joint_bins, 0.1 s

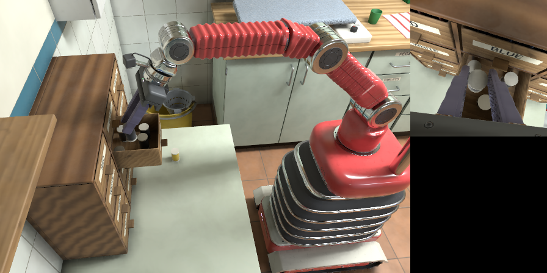R joints -9 41 43 0 61 0, 851 140 348, 56 10 -82, 17 -99 0, 30. Camera 692 763 963, -6 -67 -74, -100 10 -1

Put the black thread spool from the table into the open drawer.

128 129 128 128 127 128 0
